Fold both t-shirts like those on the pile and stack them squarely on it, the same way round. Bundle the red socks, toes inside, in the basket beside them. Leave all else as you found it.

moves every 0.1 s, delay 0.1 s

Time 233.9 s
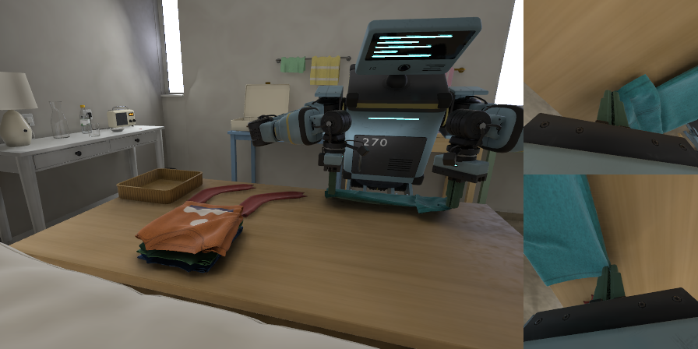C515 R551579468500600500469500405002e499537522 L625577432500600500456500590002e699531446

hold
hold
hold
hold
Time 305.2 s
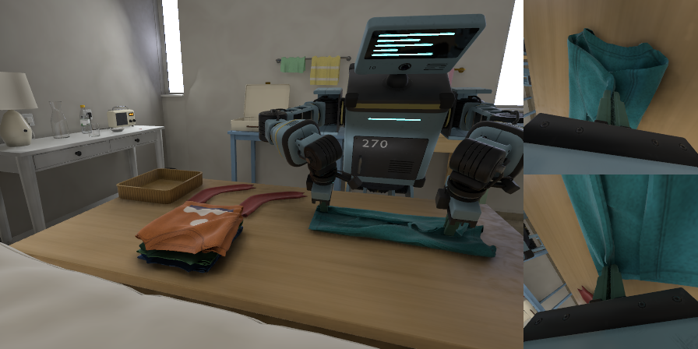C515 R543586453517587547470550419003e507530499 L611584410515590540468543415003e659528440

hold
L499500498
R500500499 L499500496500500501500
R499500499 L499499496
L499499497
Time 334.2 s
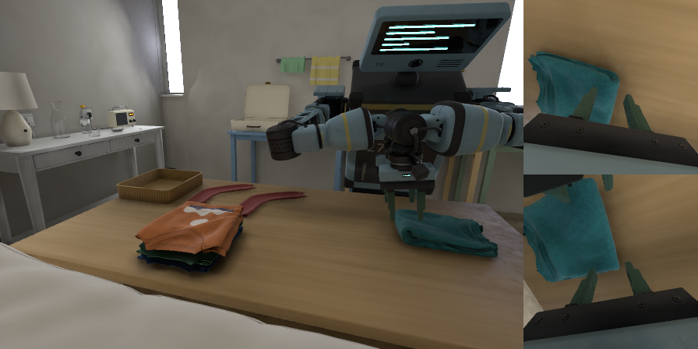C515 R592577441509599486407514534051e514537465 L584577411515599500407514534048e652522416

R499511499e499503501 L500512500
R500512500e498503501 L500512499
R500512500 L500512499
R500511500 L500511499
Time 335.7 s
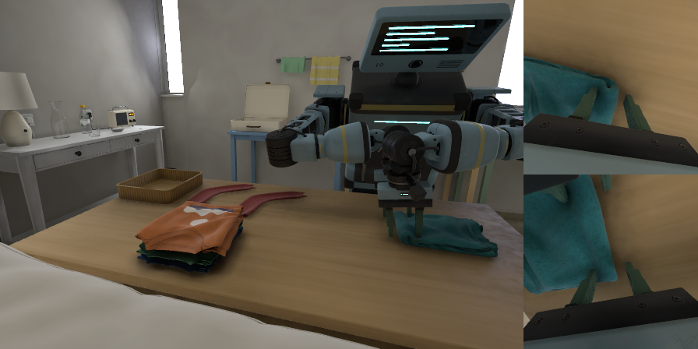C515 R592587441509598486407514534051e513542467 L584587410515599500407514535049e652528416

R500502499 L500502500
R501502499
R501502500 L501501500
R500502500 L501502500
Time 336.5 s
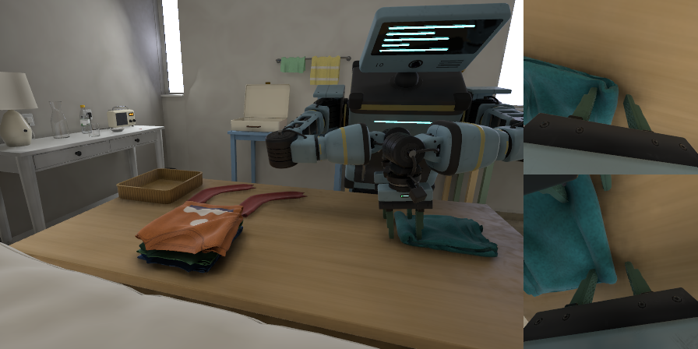C515 R592588440510598486407514534051e514543467 L584588410515599500407514535049e652529416

R500501499 L500501500
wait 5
R500501500 L500501500
L500502500
hold
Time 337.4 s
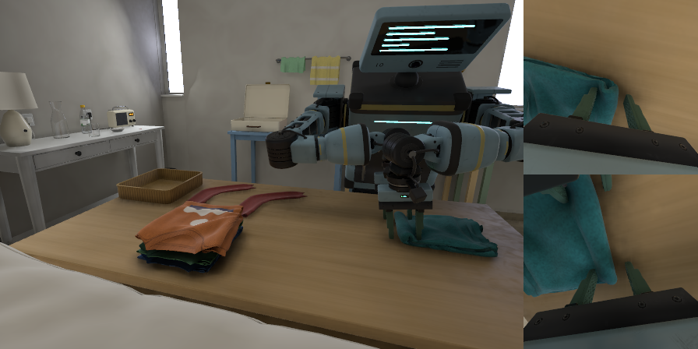C515 R592589440510598486407514534051e514543467 L584588410515599500407514535049e652529416

R500502500
R501502500500501500494 L500501500500500500496
R501501499 L501502500
R502501499500500500493 L502502499500500500492
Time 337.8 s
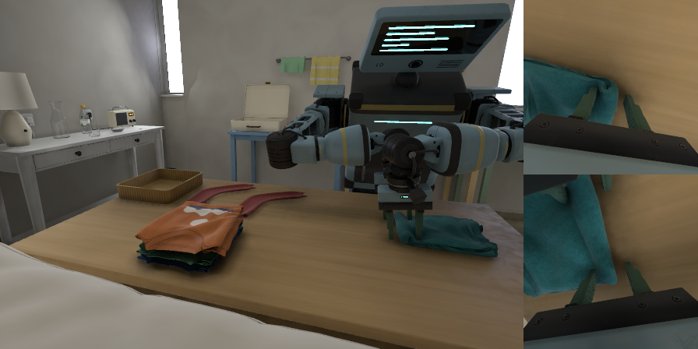C515 R592589440510598485407514534047e514543467 L584589410515599500407514535048e652529416

R502501499 L502501499
R502502499500500501495 L502501499500500500495
R502502499 L503502499
R501501499500500500492 L503502499500500500492
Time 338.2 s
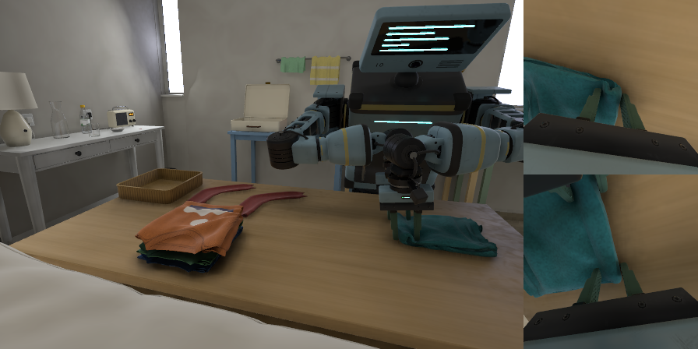C515 R593589440509598485407514534035e515544466 L585589410515599500407514535035e653529416

R501501499 L502501499
R501502499501500501496 L502501499500500500495
R502502499 L502502499
R502502499500500500493 L503502499500500501494
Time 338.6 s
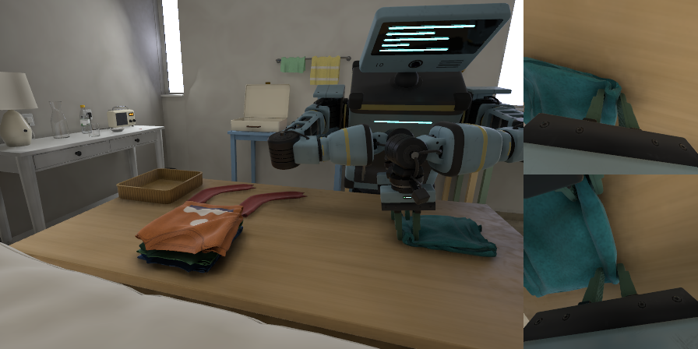C515 R594589440510598485407514534024e515544466 L586589410516599500407515535024e654529415

R502502499500500500500 L503502499
R502502499500500500494 L502502499500500500494
R502502499 L503502498
R502502499500500500494 L503503498500500500495
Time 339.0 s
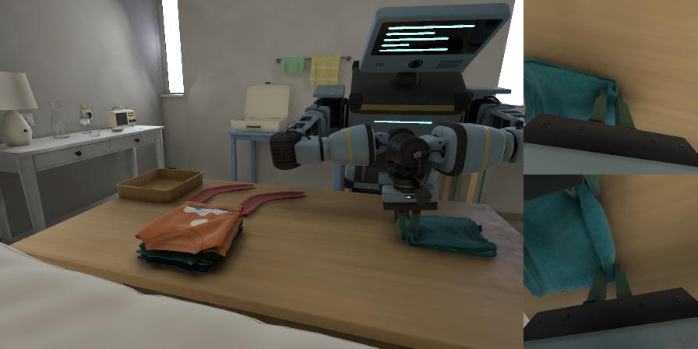C515 R595589439510598485407514534015e516544465 L587588410515599500407514535014e655529415

R502502499 L503502498
R502503499 L503502499501499499495
R502503499 L503502498
R502502499501500500495 L503503498500500500500
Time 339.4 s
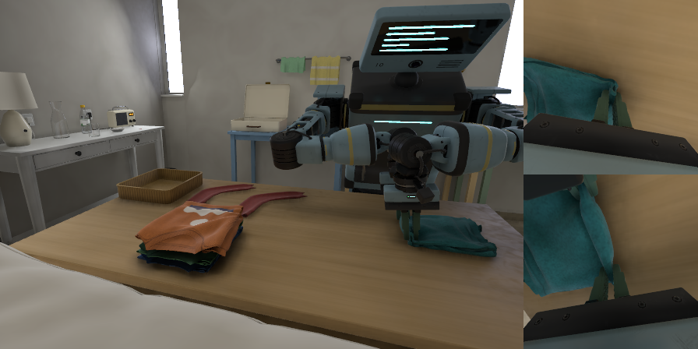C515 R596588439510598485407514534010e517543465 L588588409515599500407514534009e656529415

R503502499501500500495 L504502498
hold
hold
hold
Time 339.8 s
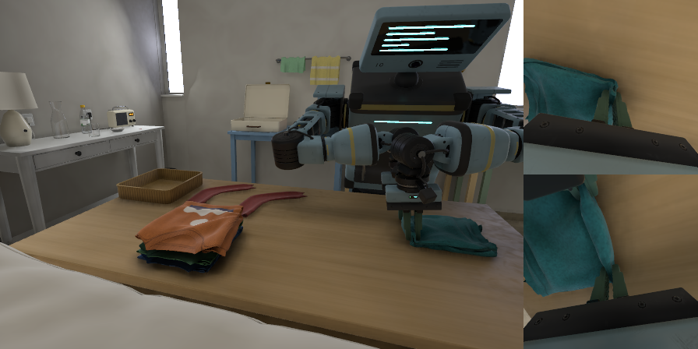C515 R596588439509598485407514534008e518543464 L589588409515599500407514534008e657529415

R501502500
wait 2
R501497500501500501500 L502497499
R503491500 L502491499500500501500
R505483499501500502500 L503482498501500502500
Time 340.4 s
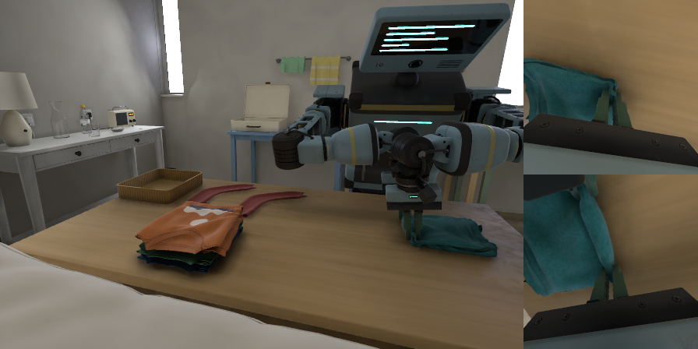C515 R596587439509599486407513534008e518543464 L589588409515599500407514534008e657529415

R505476499501501503500 L503475499501500503500
R506472499501500504500 L503473499501499503500
R506473499501500504500 L503473499501499503500
R505473498501500503500e510472491 L504473498501500503500
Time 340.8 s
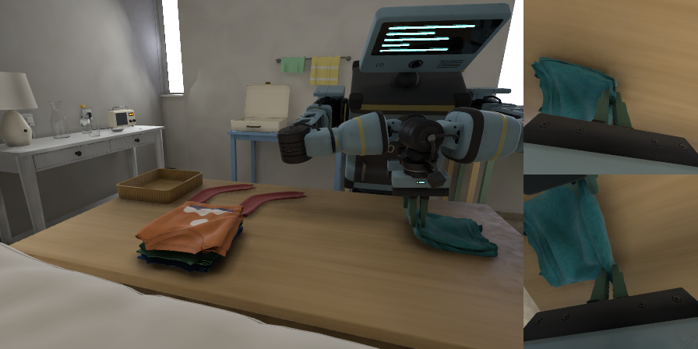C515 R599578438505599487406509534008e523537460 L590578408511599501406510534008e660525413

R505473498502500503500e508464492 L504472498501500503500
R505473499502500503500e507462494 L504473499501500503500
R505473499501500503500e508463496 L505473498501500503500
R505473499501500503500e509469497 L505473498501500502500
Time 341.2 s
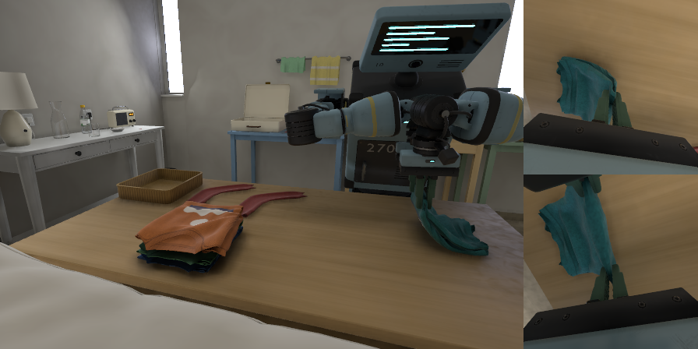C515 R601566437500599489406504534008e527523457 L592566408506600503406505534008e664519413

R504473499501500503500e510472498 L504473499501500502500
R501473499501499503500e507470501 L503473499502499503500e505486500
R499472500501498503500e505470503 L501472499502497504500e503490500
R495471501501495504500e503466506 L499471500501495504500e505482501
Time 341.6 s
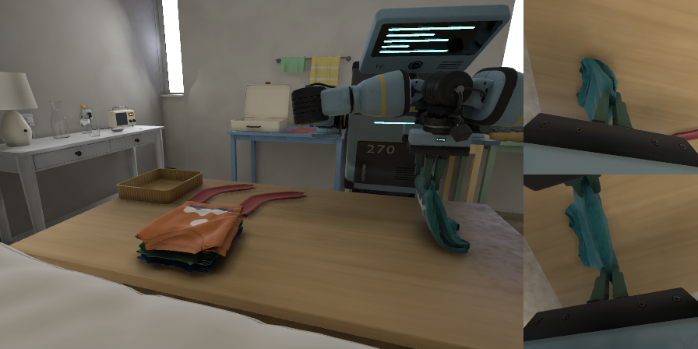C515 R602554437496599491406499534008e531510456 L594554407502600505406500533008e667514412

R492472501502494505500e500468508 L498473500501494504500e506474502
R489473501502494505500e500469509 L497472499501493505500e506477504
R488478502502493505500e499473510 L498478499502493505500e505489502
R489482500501491505500e498481508 L498483499501491505500
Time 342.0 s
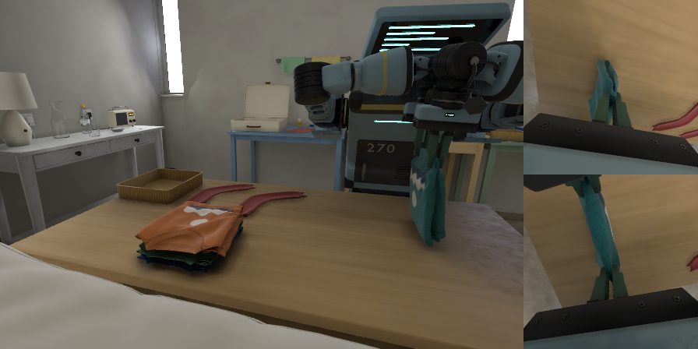C515 R599541437490599492403492524008e531493460 L593541407494600507403492524008e670505413

R490487499500489504500 L499487498500489504500
R490490499500487504500 L501490498500488504500
R489491498500487504500e494490507 L502491497500487503500
R489492496499487503500e495484510 L502492496499487503500
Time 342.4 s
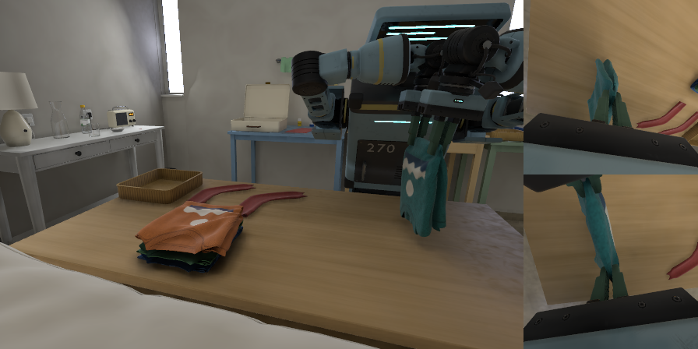C515 R594535437485598490401486507008e529489463 L593535406486599506401486507008e673503414

R489492496499487503500e493488509 L502492497499487503500
R489493496500487504500 L503493497500487504500
R489494494500488504500 L504494495500487504500
R489494493500488503500 L504495495499487503500
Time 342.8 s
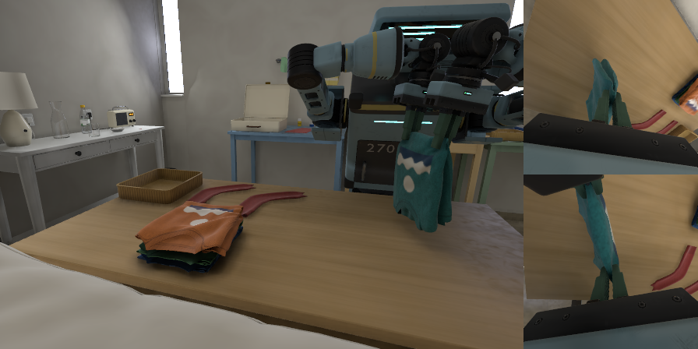C515 R589532435482597486403480488008e526486465 L594532405480598502403481488008e677502414

R489494494500487503500 L503495496499487503500
R489495494499487504500 L503495497500487503500
R490496493499487504500 L504495498500487503500
R491496493500487503500 L504496498499487503500
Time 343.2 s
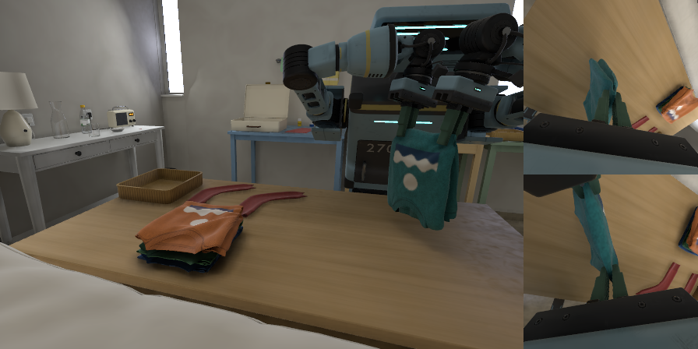C515 R585530433481596482407476472008e524486466 L595530403477597497407477471008e680501414

R492496493500487503500 L503496498499487503500e509494502
R492496493499487503500 L502496499499487503500
R493496492498487503500 L502496499498487503500
R494496492497487502500 L502496499498487502500
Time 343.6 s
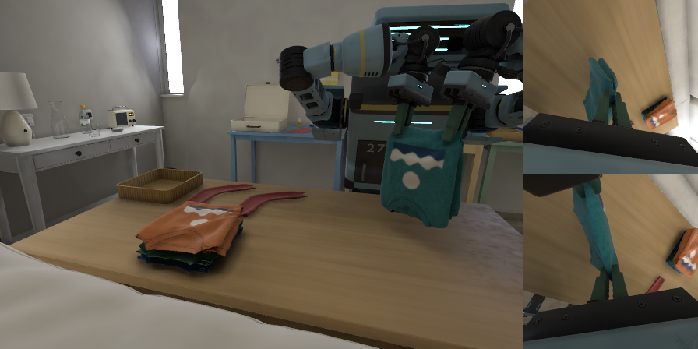C515 R581528429480595477417471453008e521487468 L597528402473596490417471452008e684499414

R493496492497487502500 L503496500497488502500
R492496492498487502500e490500506 L502496501497488502500
R493497492498487502500 L502496500498487502500
R494496492497487502500 L502497500498487502500
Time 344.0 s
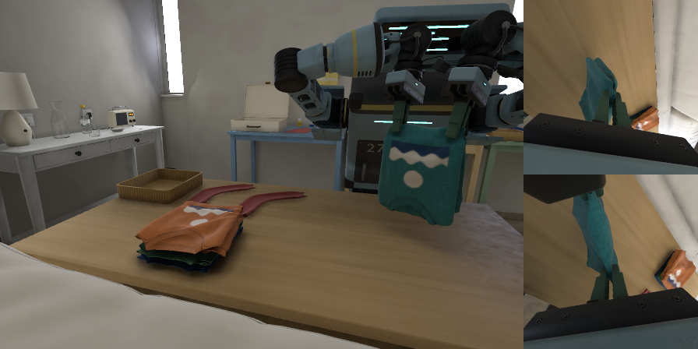C515 R578526426482594470427467440008e518488469 L597526402472594482427467440008e686497415

R494497492498487502500 L503497501497487502500
R494497491498487502500 L503497501497487502500
R494497491497487502500 L502497501498487502500
R494497490497487502500 L502498502498487502500
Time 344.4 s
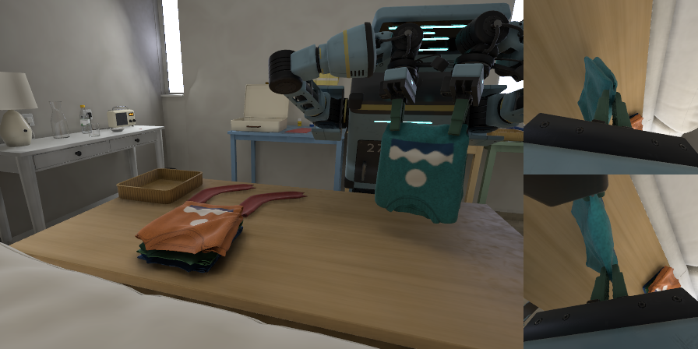C515 R575525423486592464441463428008e514489471 L599525402474593473441462428008e686495416

R494497490498487502500 L502498502497487502500e500492503
R495498490498487502500 L502498502497487502500
R495498490497488502500 L502498503498487502500
R496498491497489502500 L502498503498489501500
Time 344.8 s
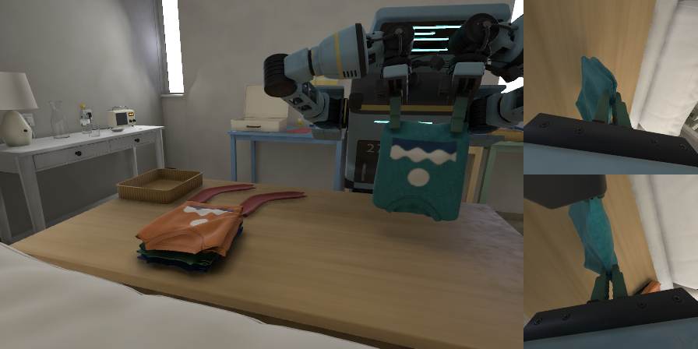C515 R572524418491590458457458420008e511492473 L599524403477591465458458420008e686492417

R497499492498491502500e494501504 L501498502498491501500
R498500494499493501500 L501499502499493501500
R498499496499495500500 L501500501499495501500
hold
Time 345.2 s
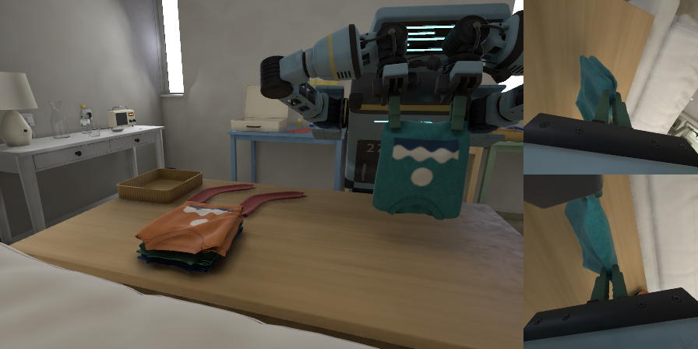C515 R571523415494589454470454416008e508493474 L600523404480589460470455416008e685490417

hold
hold
hold
hold
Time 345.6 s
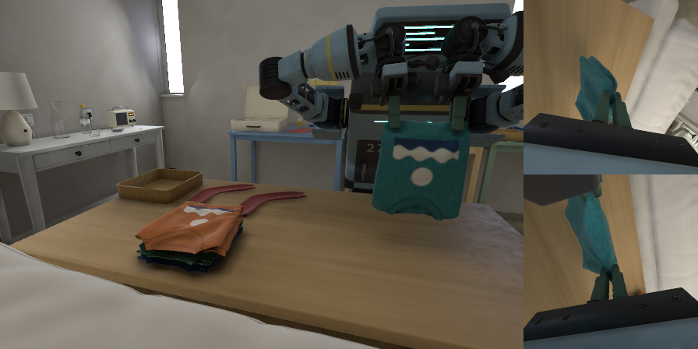C515 R571523414496588453472454416008e508493474 L600523404481589459472455415008e685490417

hold
hold
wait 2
B500498500
B500495500
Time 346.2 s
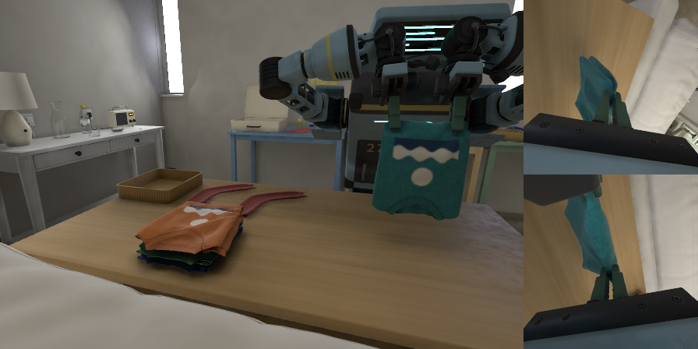C515 R571523414496588453472454416008e507493474 L600523404481589459472455415008e685490418

B500491500
L499500501 B500488500
B500486500
R500500500 B500484500
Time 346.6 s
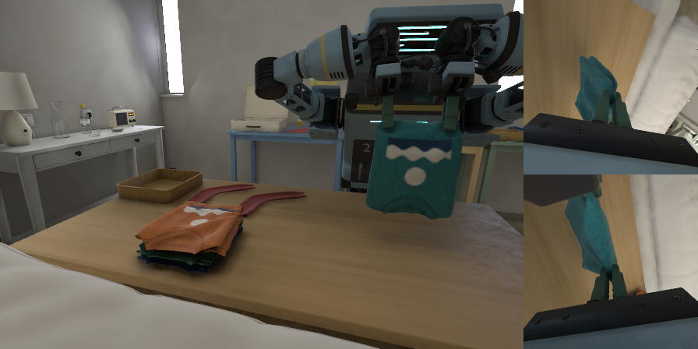C515 R567523416496588453471454416008e504493475 L596523406481589459472455415008e682490419

B500481500
B500478500
B500475500
B500473501
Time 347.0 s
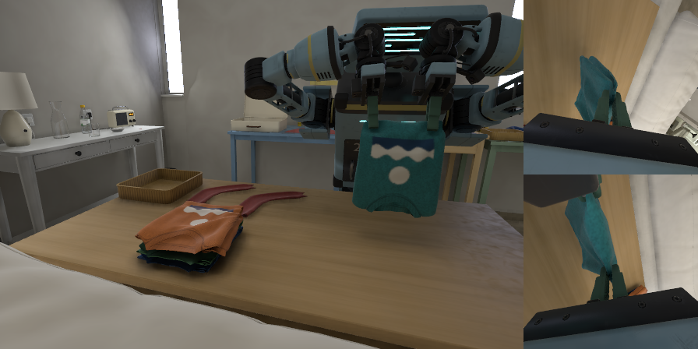C515 R557523419496588453471454416008e494493479 L586523409481589459472455415008e671490422

B499472501
B499470500
B500468500
B500466500
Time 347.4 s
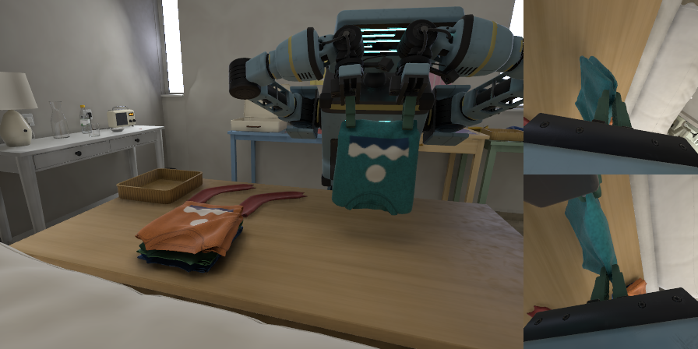C515 R547523422496588453472454416008e485493482 L576523413481589459472455415008e662490425

B500465500
B500464500
B500463500
B500461500
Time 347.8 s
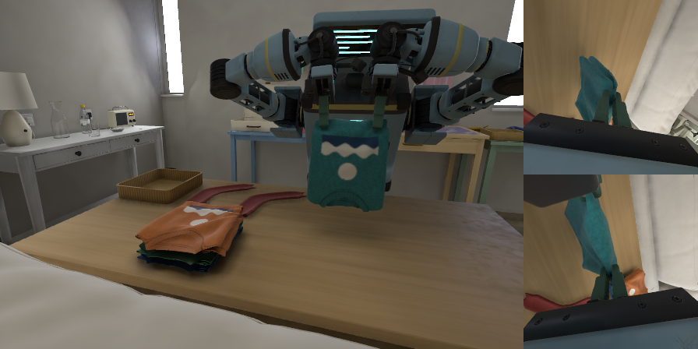C515 R532523427496588453472454416008e470493486 L561523417481589459472455415008e648490430

B500461501
B500461501
B499461500
B499461500
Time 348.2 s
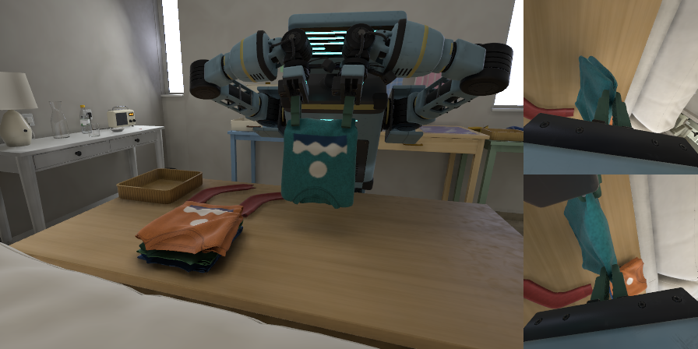C515 R515523432496588453472454416008e454493491 L545523423481589459472455415008e631490435

B500461500
B500461500
B500462500
B500463501
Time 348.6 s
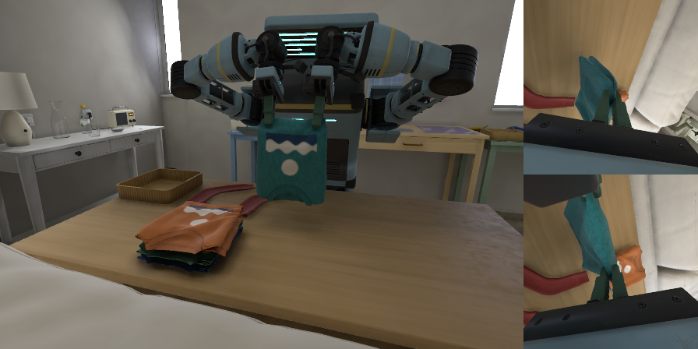C515 R499523438496588453472454416008e438493497 L528523428481589459472455415008e615490441

B500464501
B500466500
B500467500
B499469500
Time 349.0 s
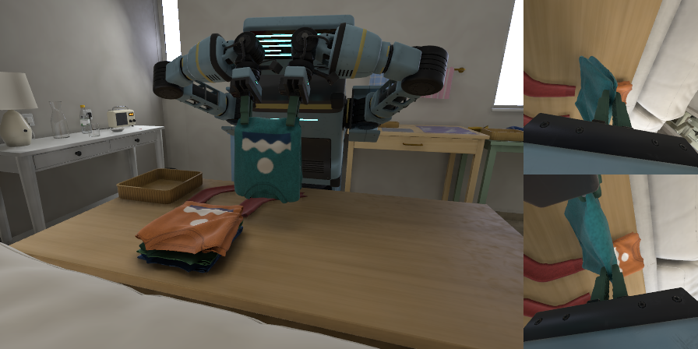C515 R484523442496588453472454416008e423493502 L514523433481589459473455415008e600490445

B499471500
B500473500
B500475500
B500477500
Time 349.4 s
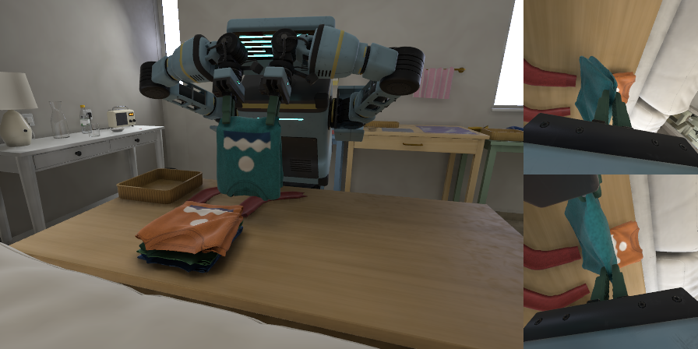C515 R472523446496588453472454416008e411493506 L502523437481589458473455415008e588490450

B500480500
B500483501
B500485501
B500488500
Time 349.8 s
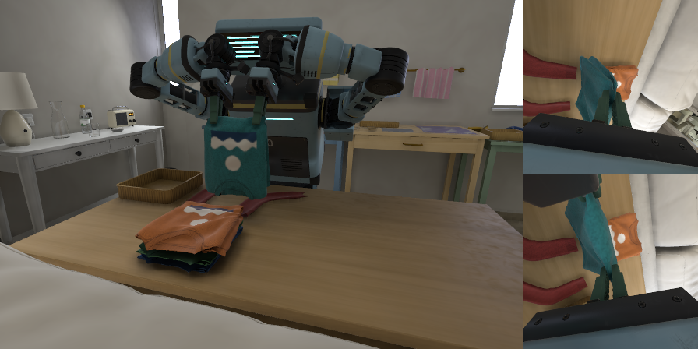C515 R464523449496588453472454416008e402493508 L494523439481589458473455415008e579490452

B500491500
B500493500
hold
hold
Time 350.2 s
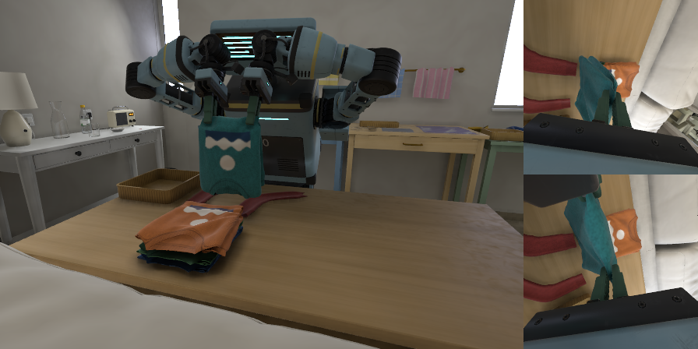C515 R461523450496588453472454416008e398493510 L490523440481589458473455415008e575490454

hold
hold
hold
hold
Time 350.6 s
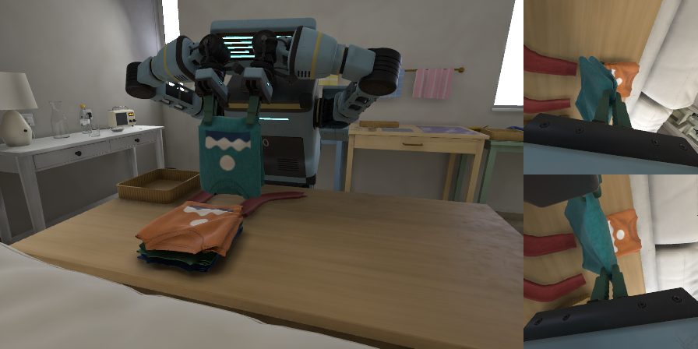C515 R461523450496588453472454416008e398493510 L491523440481589458473455415008e575490454

hold
hold
hold
hold
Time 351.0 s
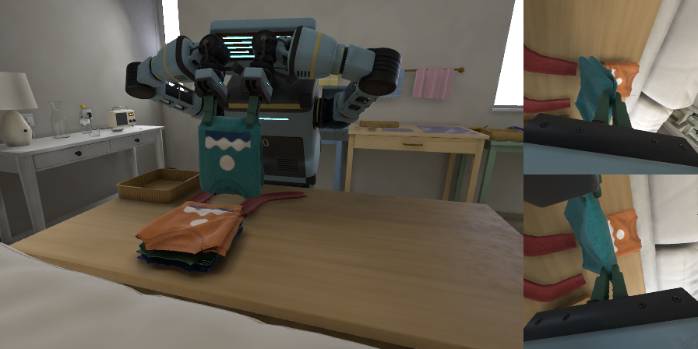C515 R461523450496588453472454416008e398493510 L490523440481589458473455415008e575490454

hold
R499499496 L498499496
R497497492499500500500 L497497492499500500500
R494496486498500501500 L495496487498500501500
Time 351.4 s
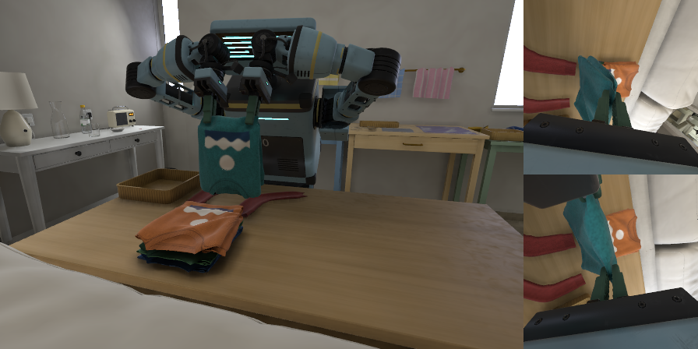C515 R461523449496588453472454416008e398493509 L490523439481589458473454415008e575490454

R493495482497500501500 L493495482497500501500
R493495481497500501500 L492495480497500501500
R492495480497500501500 L491495480497500501500
R492495480497499501500 L491496481497500501500
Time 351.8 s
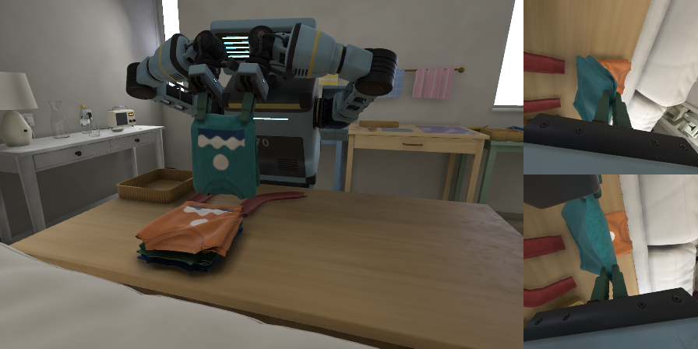C515 R457521441495586450472450418008e399494509 L487521432480587455473451417008e573490454

R493495480497499501500 L492496481497500502500
R493496481497500501500 L492496480496500502500
R493496480496500501500 L492496480496500501500e493497501
R493496480496500501500 L492496481497500501500
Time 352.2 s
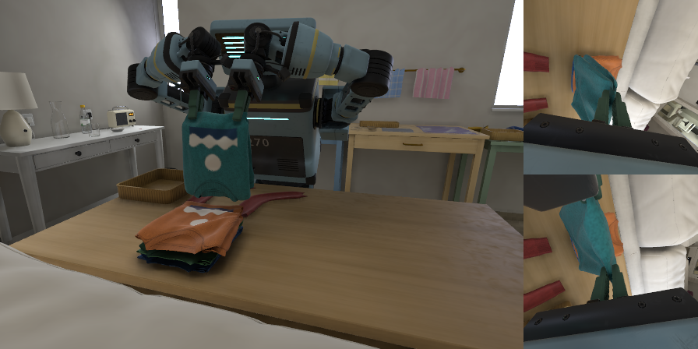C515 R454519433493584446474447420008e400494507 L483519423478584451474447420008e570491453

R492497481497500501500e504497498 L492496481497500501500
R492498481497500501500 L492499480497500501500
R492498480497500501500 L492499480497500501500
R493498480497500501500 L492499480497500502500
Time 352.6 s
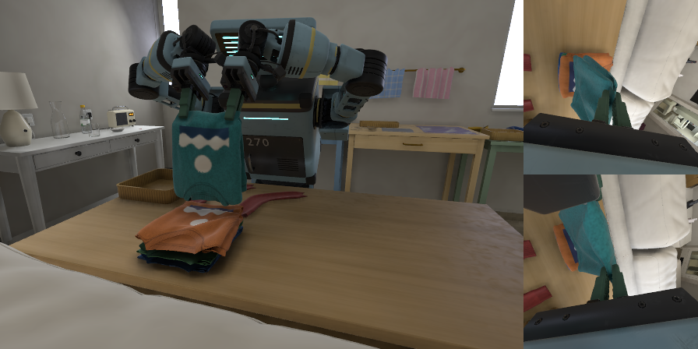C515 R450518424492581443474443422008e401494506 L480518414478582447474443422008e566491453

R493499480497500502500 L492499480496500502500
R493500480496500502500 L492499480496500501500
R492500480495500501500 L492500480496500501500
R492500479495500501500 L492500480496500502500
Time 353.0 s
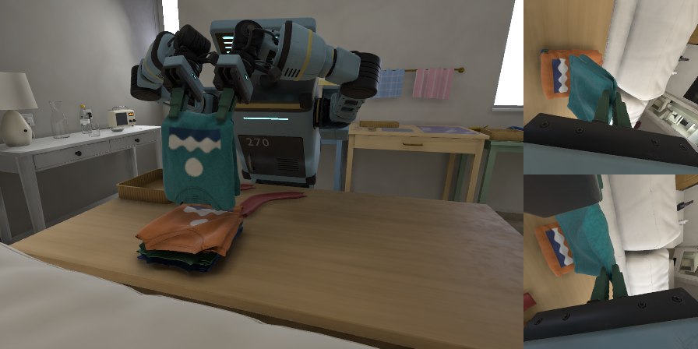C515 R447518415490578439476439425008e404495504 L476518405476579444475439425008e562493453

R492500479496500501500 L491501480496500502500
R493500479496500501500 L492501479495500502500
R492501479496500501500 L492501479495499502500
R492501479495500502500 L492501480496500501500e489501501
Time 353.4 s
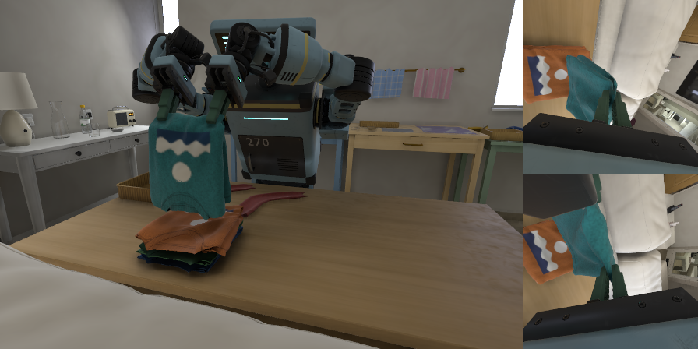C515 R443518405489574434476433429008e407498501 L472518395474574438477433429008e557495453

R492501480495500502500 L492501480496500501500e490500502
R493501481495500501500 L492501480496500502500
R494502481496499501500e506502496 L493503481496500502500
R493503481496500501500 L493503482496500502500
